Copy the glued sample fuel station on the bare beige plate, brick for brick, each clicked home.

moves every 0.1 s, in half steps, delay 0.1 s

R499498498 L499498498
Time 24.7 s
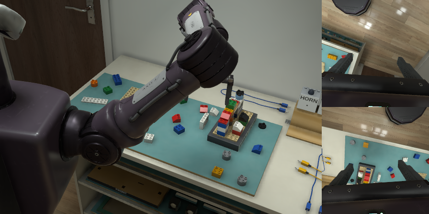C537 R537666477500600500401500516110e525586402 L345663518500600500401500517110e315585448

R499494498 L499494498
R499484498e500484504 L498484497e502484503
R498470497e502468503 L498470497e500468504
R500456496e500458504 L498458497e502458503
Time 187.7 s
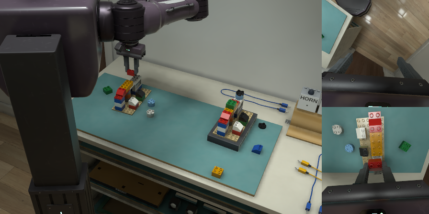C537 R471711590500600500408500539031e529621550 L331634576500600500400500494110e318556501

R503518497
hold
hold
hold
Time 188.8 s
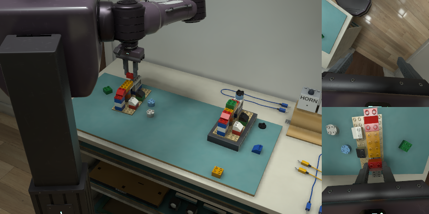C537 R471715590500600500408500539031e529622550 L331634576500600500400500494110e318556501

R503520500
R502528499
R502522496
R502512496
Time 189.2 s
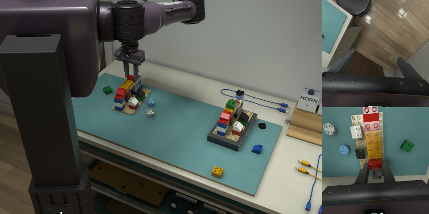C537 R471719590500600500408500539031e528625550 L331634576500600500400500494110e318556501

R500506497
R499502498
R500500497
R502500496
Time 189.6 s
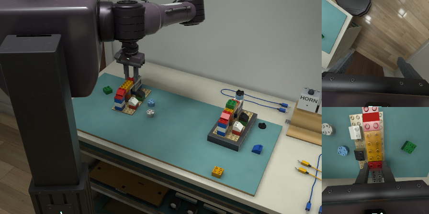C537 R471721590500600500408500539031e528625550 L331634576500600500400500494110e318556501

hold
R499500498
hold
R500504497
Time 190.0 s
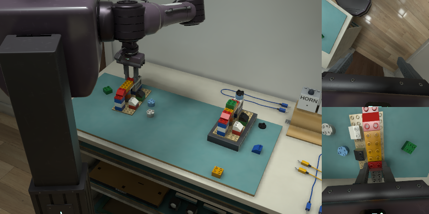C537 R471721590500600500408500539031e528625550 L331634576500600500400500494110e318556501

R503510497e495500504
R503516497e494500505
R503516497
hold
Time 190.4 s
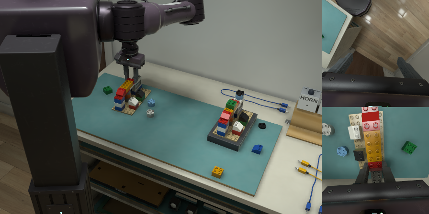C537 R471722590500600500408500539031e527625551 L330634576500600500400500494110e318556501

hold
R503506497500500500510
R502500499500500500512
hold
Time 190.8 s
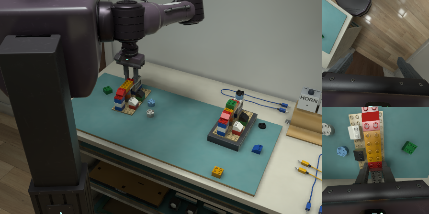C537 R471722590500600500408500539031e527625551 L330634576500600500400500494110e318556501

hold
hold
R501494494
R500478497
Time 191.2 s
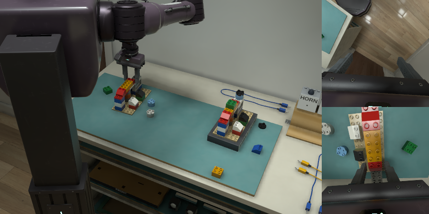C537 R471722590500600500408500539043e527625551 L331634576500600500400500494110e318556501

R503464497
R509460492500494500500
R514462486500484500500
R520476481500472500500
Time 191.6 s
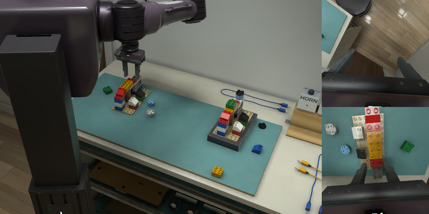C537 R472715589500600500407500536043e530621549 L331634576500600500400500494110e318556501

R526492479500462500500
R532502476500454500500
R535508474500448500500
R537516470500442500500
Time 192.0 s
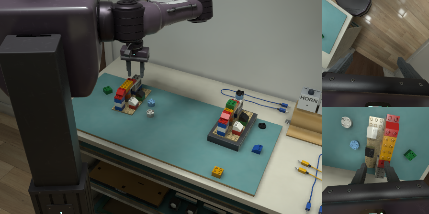C537 R477713585500600500401500511043e534620545 L331634576500600500400500494110e318556501

R539526466500436500500e524496473
R542538466500432500500e521496475
R542550469500434500500
R536554471500444500500
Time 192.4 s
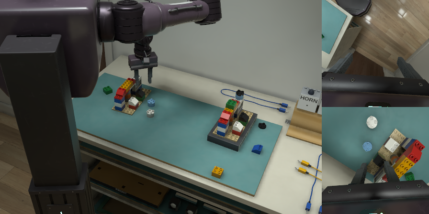C537 R487721578500600500409500458043e541620537 L331634576500600500400500494110e318556501

R528552474500456500500
R520548484500474500500
R512540490
R505522493
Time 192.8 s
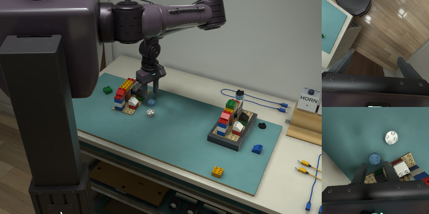C537 R492732574500600500424500435043e542623535 L331634576500600500400500494110e318556501

hold
hold
hold
hold
R500508500
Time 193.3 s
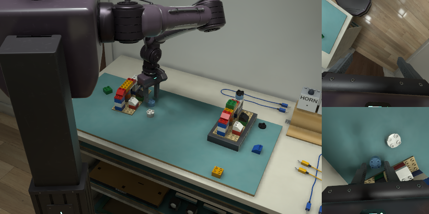C537 R493734573500600500424500435043e542623535 L331634576500600500400500494110e318556501

R498516501
R499520498
R500520497
R500516497
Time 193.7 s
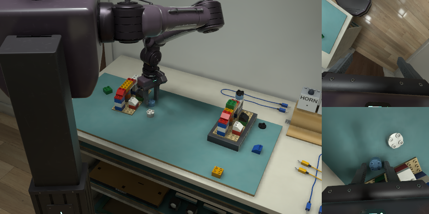C537 R493738573500600500424500435043e541625536 L331634576500600500400500494110e318556501

R499508498
R500504500
hold
hold
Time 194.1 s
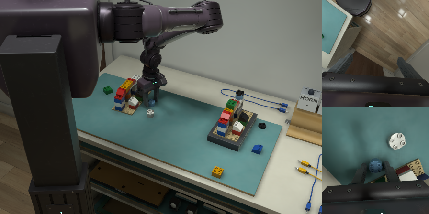C537 R493740574500600500424500435043e540626536 L331634576500600500400500494110e318556501

R500498497500500500460
R500498497500500500460
R500498497500500500460
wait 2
R500498500500500500490
R500496500500500500490
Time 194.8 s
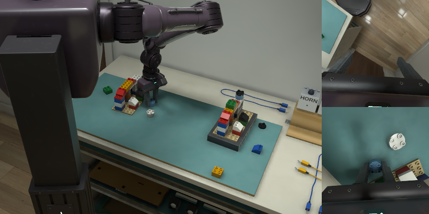C537 R493739573500600500424500435030e540626536 L331634576500600500400500494110e318556501

R499482498500500500490
R497464503500498500500
R492450512502496499500e499480506
R485442520500492500500e496478511
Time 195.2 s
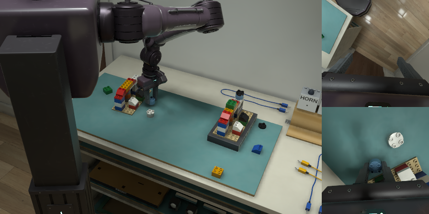C537 R492734574500600500424500434030e541623536 L331634576500600500400500494110e318556501

R477434535500482500500e486476524
R468428549500474500500
R461426563500468500500
R458432568500464500500
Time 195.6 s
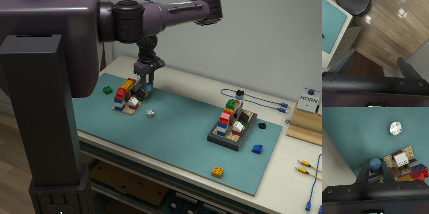C537 R487719584500600500435500424030e537617542 L331634576500600500400500494110e318556501

R456456567500464500500
R460484561500466500500
R470508548500476500500
R481524534500486500500
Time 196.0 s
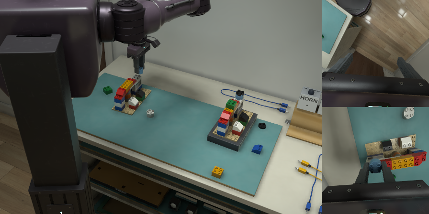C537 R478712598500600500457500410030e527616552 L331634576500600500400500494110e318556501

R491530515
R498528501503498500500e488510507
R502516496e492500506
R502504496e494500505
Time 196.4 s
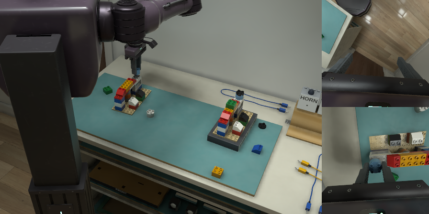C537 R476718601500600500461500408030e524618554 L331634576500600500400500494110e318556501

hold
hold
R502508499
R503516500500502500500
